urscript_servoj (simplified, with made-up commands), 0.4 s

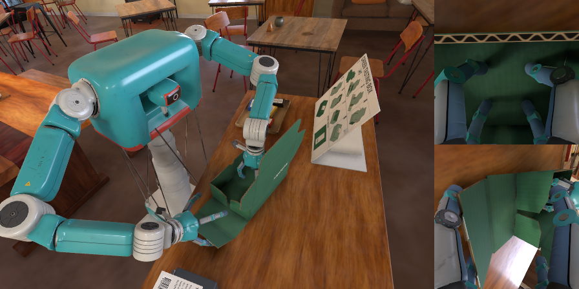R joints 40 64 -50 95 121 -53 -28, 453 -220 56, 5 79 -61, 73 38 56, 126, tips 0 -73 123, 72 0 123, 0 73 123, -73 0 123. L joints 76 23 -78 79 78 -80 21, 470 41 15, 1 -1 -100, -65 76 -1, 65, tips 0 39 123, 40 0 123, 0 -39 123, -40 0 123. Torso joints 407. Base. Camera 768 -484 719, -49 56 -67, 79 60 -8
right: servoj([0.6899, 1.1111, -0.8744, 1.6613, 2.1158, -0.9227, -0.4854])
right: rq_move(0)
right: set_thumb([0.000, -0.073, 0.123])
right: set_index([0.072, 0.000, 0.123])
right: set_middle([0.000, 0.073, 0.123])
right: set_ring([-0.073, 0.000, 0.123])
left: servoj([1.3270, 0.3968, -1.3590, 1.3757, 1.3545, -1.3989, 0.3752])
left: rq_move(124)
left: set_thumb([0.000, 0.039, 0.123])
left: set_index([0.040, 0.000, 0.123])
left: set_middle([0.000, -0.039, 0.123])
left: set_ring([-0.040, 0.000, 0.123])
set_torso([0.407])
set_base([0.000, 0.000, 0.0000])

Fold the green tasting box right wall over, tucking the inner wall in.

right: servoj([0.6246, 1.0159, -0.7916, 1.6177, 2.2257, -0.9180, -0.5947])
right: set_index([0.073, 0.000, 0.124])
right: set_middle([0.000, 0.072, 0.124])
left: servoj([1.3102, 0.3824, -1.3733, 1.3485, 1.3470, -1.3840, 0.3635])
left: rq_move(114)
left: set_thumb([0.000, 0.040, 0.124])
left: set_index([0.040, 0.000, 0.124])
left: set_middle([0.000, -0.043, 0.123])
left: set_ring([-0.040, 0.000, 0.124])
